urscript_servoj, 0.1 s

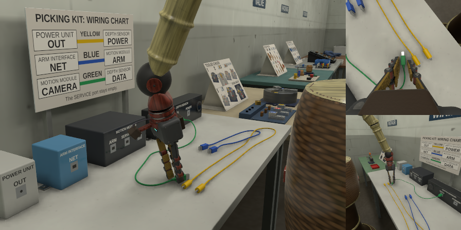R joints -3 14 80 62 -33 32 156, 496 -53 27, -6 -29 -95, -84 54 -11, 23. Torso joints 416. Base. Camera 95 666 405, 48 -84 -25, -87 -50 1
servoj([-0.0560, 0.2469, 1.3958, 1.0874, -0.5727, 0.5612, 2.7267])
rq_move(210)
set_torso([0.416])
set_base([0.000, 0.000, 0.0000])

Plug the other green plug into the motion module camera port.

servoj([-0.0570, 0.2477, 1.3938, 1.0869, -0.5711, 0.5644, 2.7254])
rq_move(255)
set_base([0.000, 0.000, -0.0001])
